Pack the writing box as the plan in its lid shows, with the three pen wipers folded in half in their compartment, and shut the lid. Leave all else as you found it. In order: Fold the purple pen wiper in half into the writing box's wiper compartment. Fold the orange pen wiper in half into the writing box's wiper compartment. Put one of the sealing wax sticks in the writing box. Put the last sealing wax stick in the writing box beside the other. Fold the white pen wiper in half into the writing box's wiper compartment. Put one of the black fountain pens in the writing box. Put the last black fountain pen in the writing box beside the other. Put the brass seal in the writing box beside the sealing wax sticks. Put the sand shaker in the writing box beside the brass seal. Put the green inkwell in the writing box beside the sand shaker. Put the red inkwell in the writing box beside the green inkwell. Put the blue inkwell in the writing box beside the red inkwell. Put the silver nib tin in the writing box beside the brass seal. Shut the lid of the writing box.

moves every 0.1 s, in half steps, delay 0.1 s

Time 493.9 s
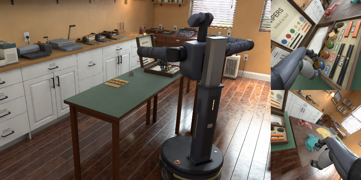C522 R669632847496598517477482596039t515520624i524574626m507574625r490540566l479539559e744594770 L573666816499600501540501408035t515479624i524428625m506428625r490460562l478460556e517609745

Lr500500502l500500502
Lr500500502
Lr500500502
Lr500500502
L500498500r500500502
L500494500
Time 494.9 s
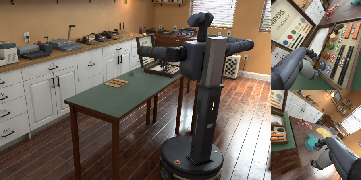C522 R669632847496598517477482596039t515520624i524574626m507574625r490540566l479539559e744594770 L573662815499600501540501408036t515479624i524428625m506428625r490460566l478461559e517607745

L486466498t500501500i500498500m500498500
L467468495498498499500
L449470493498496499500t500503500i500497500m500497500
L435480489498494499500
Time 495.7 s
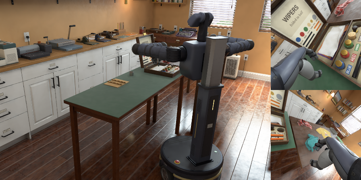C522 R669632847496598517477482596039t515520624i524574626m507574625r490540566l479539559e744594770 L551654813500600500546501411045t515483624i524423625m506423625r490460566l478461559e505602733

L411506490500492500500t500503500i500497500m500497500
L408506491500492500500
L408506491500490500500t500503500i500497500m500498500e472500453
L413506491500490500500e478496460
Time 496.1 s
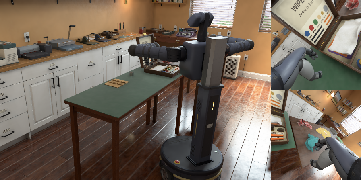C522 R669632847496598517477482596039t515520624i524574626m507574625r490540566l479539559e744594770 L532655811500600500552500415051t515486624i524420625m506420625r490460566l478461559e498603722

L416506492500490500500t500502500m500498500e480498461
L420508494500492500500e483502464
L426508494500492500500e487502470
L434508496500494500500
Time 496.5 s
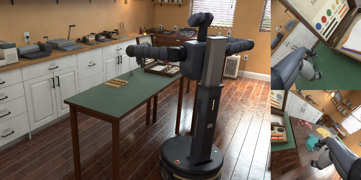C522 R669632847496598517477482596039t515520624i524574626m507574625r490540566l479539559e744594770 L515657809500600500557500418055t514488624i524418625m506418625r490460566l478461559e495603715

L441512496500494500500
L447516497
L450518496502496501500
L453520497502496501500
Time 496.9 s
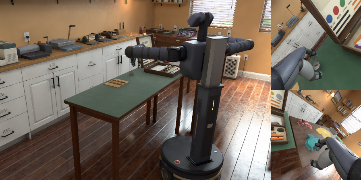C522 R669632847496598517477482596039t515520624i524574626m507574625r490540566l479539559e744594770 L503660808500600500560500420055t514488624i524418625m506418625r490460566l478461559e493604711

L460522498499496502500
L468522499499496502500
L476518500
L483512499
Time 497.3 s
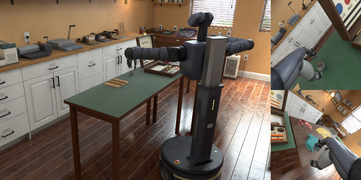C522 R669632847496598517477482596039t515520624i524574626m507574625r490540566l479539559e744594770 L495664808500600500562500422055t514488624i524418625m506418625r490460566l478461559e493606710

L492506499
hold
hold
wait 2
L500502500
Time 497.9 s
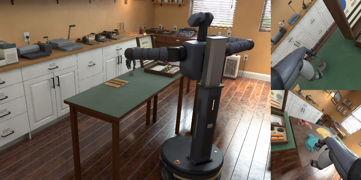C522 R669632847496598517477482596039t515520624i524574626m507574625r490540566l479539559e744594770 L494665808499600500562500422055t514488624i524418625m506418625r490460566l478461559e493606710

L500506500
L500512500
L500516500501498498500m500501500
L500522500
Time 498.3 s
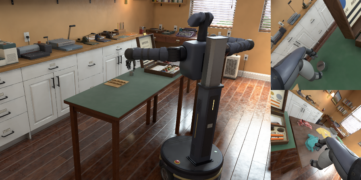C522 R669632847496598517477482596039t515520624i524574626m507574625r490540566l479539559e744594770 L494667808500600500562500422055t514488624i524418625m506418625r490460566l478461559e493607710

L500524500e501502503
L500524500
L500518500
L500514500
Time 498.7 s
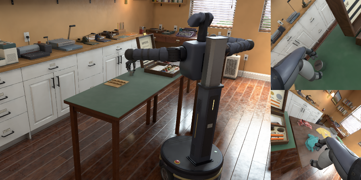C522 R669632847496598517477482596039t515520624i524574626m507574625r490540566l479539559e744594770 L494672808500600500563500422054t514488624i524418625m506419625r490460566l478461559e493608710

L500510500
hold
hold
hold
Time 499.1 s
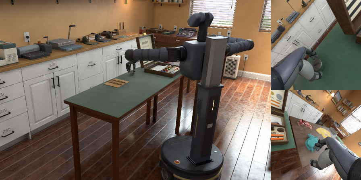C522 R669632847496598517477482596039t515520624i524574626m507574625r490540566l479539559e744594770 L494673808500600500563500422054t514488624i524418625m506419625r490460566l478461559e493609711

Lt501491500i500508500m500508500
Lt501488500i500512500m500512500
Lt500498500i500501500m500501500
Lt500494499i499502499m500502499r500500499l501500499
Lt500489498i499505499m500505498r500500497l501500497
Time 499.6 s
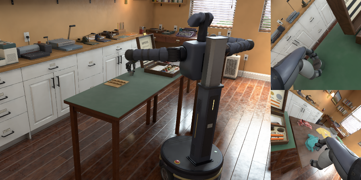C522 R669632847496598517477482596039t515520624i524574626m507574625r490540566l479539559e744594770 L494673808500600500563500422041t515481624i524425626m506425625r490460566l478461559e493609711

Lt501485498i499508499m500508499
Lm500506499r500500497l501500497
Lt501487498i500507499m500507499r500500497
Lm500507498r500500497l500500498
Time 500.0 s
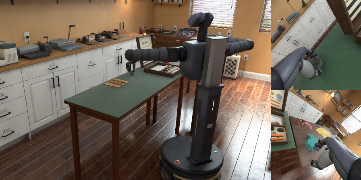C522 R669632847496598517477482596039t515520624i524574626m507574625r490540566l479539559e744594770 L494673808500600501563500422035t515477624i523427625m506427625r490460562l479461556e493609711

Lr500500497l500500498
Lt501487497i499507499r500500497l500500498
hold
Lr500499498l500499498
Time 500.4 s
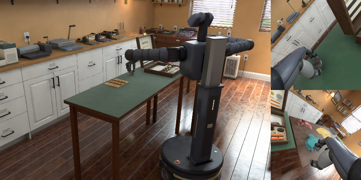C522 R669632847496598517477482596039t515520624i524574626m507574625r490540566l479539559e744594770 L494673808500600500563500422035t515477624i524427625m506427625r490460558l479460553e493609711

L500498500
L500496500
L500488500r499499499l500499499
L500480500
L500474500
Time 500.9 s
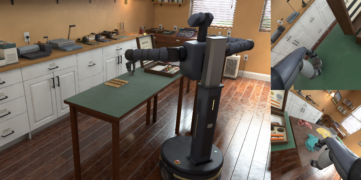C522 R669632847496598517477482596039t515520624i524574626m507574625r490540566l479539559e744594770 L494672808500600501563500422035t515477624i524427625m506427625r490459557l478459551e493608710

L501472498497502501500r500498499l500499500
L507468499
L519462502500502500500
L534460502500502500500
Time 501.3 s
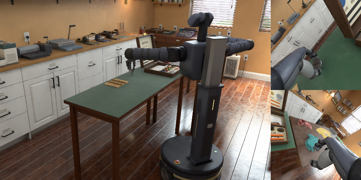C522 R669632847496598517477482596039t515520624i524574626m507574625r490540566l479539559e744594770 L495665808500600500562500422035t515477624i524427625m506427625r490457556l478458551e493606710

L549460503500504500500
L557464505
L560470506500504500500e507482520
L559478510
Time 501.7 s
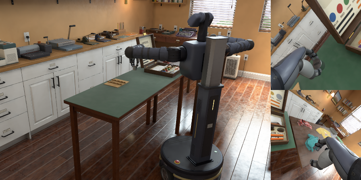C522 R669632847496598517477482596039t515520624i524574626m507574625r490540566l479539559e744594770 L506658809500600500560500420035t515477624i524427625m506427625r490457556l478458551e494603713

L558482512498504499500
L558486516
L559490519500502500500
L562492522500502500500
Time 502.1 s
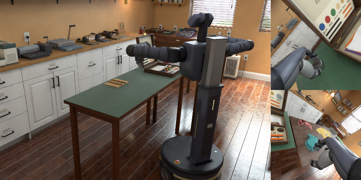C522 R669632847496598517477482596039t515520624i524574626m507574625r490540566l479539559e744595770 L518654812500600499558500419035t515477624i524428625m506427625r490457556l478458551e497602720

L565492526500504500500
L567492531e530496548
L568494534500502500500e534492552
L568496534500504500500e537496551
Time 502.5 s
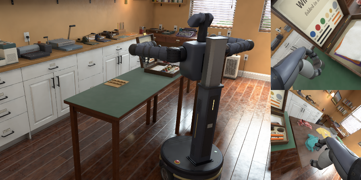C522 R669631847496598517477482596039t515520624i524574626m507574625r490540566l479539559e744594770 L532652818500600500557500418035t515477624i524428625m506427625r490457556l478458551e503601730

L563498531e537502546
L550496526e529498534
L531498518
L516500509
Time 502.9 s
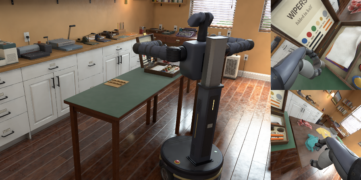C522 R669632847496598517477483596039t515520624i524574626m507574625r490540566l479539559e744594770 L544652824500600499555500417035t515477624i524428625m506427625r490457556l478458551e510601738

hold
L502500501
hold
hold
B500500495
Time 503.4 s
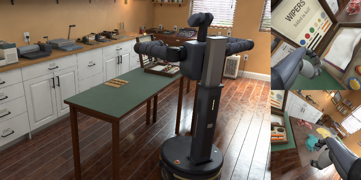C522 R669632847496598517477482596039t515520624i524574626m507574625r490540566l479539559e744594770 L545652825500600499556500417035t515477624i524428625m506427625r490457556l478458551e511601739

B500500483
B500500466
R504500500 L504498500500502500500 B500500450
R507500498 L506498500 B500500438
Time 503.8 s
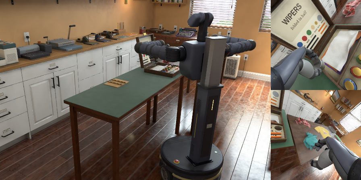C522 R679632844497598517483483597039t515520624i524574626m507574625r490540566l479539559e751594759 L554652830500600500550500413035t515477624i524428625m506427625r490457556l478458551e515601749

B500500432
L502498501 B500500433
B500500439
L498500500 B500500449
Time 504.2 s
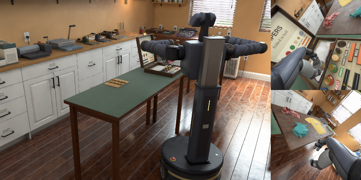C522 R710632831500598518502482598039t515520624i524574626m507574625r490540566l479539559e762594734 L584652842500600499531499405035t515477624i524428625m506427625r490457556l478458551e530601770

B500500464
L496500500 B500500482
R496500502
L494500500
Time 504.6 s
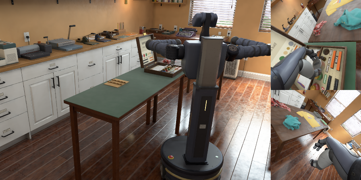C522 R722632823502598518511482598039t515520624i524574626m507574625r490540566l479539559e765594724 L598652845500600499523500403035t515477624i524428625m506427625r490457556l478458551e535601777

R496500502
hold
hold
hold
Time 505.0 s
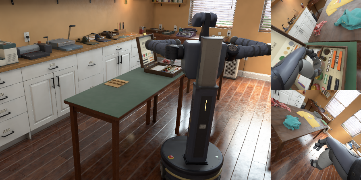C522 R721632824502598517511482598039t515520624i524574626m507574625r490540566l479539559e765594725 L597652845500600500523500403035t515477624i524428625m506427625r490457556l478458551e535601777

hold
L502500508
L505500516
L510500531500498500500t502487497
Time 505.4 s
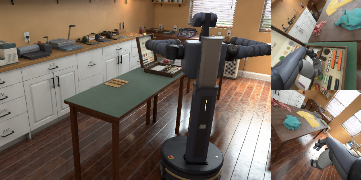C522 R721632824502598517511482598039t515520624i524574626m507574625r490540566l479539559e765594725 L598652846500600499523500403035t515477624i524428625m506427625r490457556l478458551e536601777

L514500543500496500500
L517500551
L517502553502496500500
L515502549502496500500
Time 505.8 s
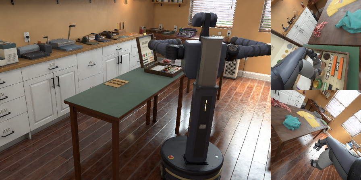C522 R721632824502598517511482598039t515520624i524574626m507574625r490540566l479539559e765594725 L601652856500600499525499403035t516477624i524427625m506428625r490457556l478458551e545602781

L514504541502496500500
L512508535
L508516529502496500500
L505524520
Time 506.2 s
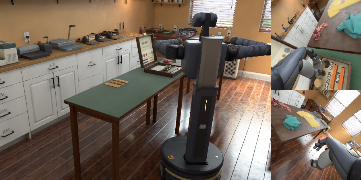C522 R721632824502598517511482598039t515520624i524574626m507574625r490540566l479539559e765594725 L603654864500600500527500404035t516477624i524427625m506428625r490457556l478458551e553603783

L503528514
L502528506e510506503
L500526502
L500522500
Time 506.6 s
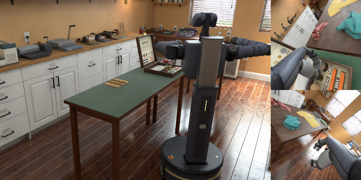C522 R721632824502598517511482598039t515520624i524574626m507574625r490540566l479539559e765594725 L604660867500600500528500404035t516477624i524427625m506428625r490457556l478458551e556606783

L500518498
L500514498
L500510500
L500504500
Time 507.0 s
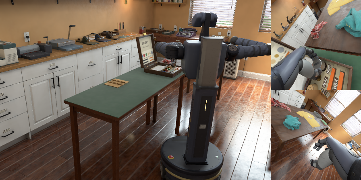C522 R721632824502598517511482598039t515520624i524574626m507574625r490540566l479539559e765594725 L604663867500600500528500404035t516477624i524427625m506428625r490457556l478458551e556607783

hold
hold
hold
L498502498500500498500
L498504498
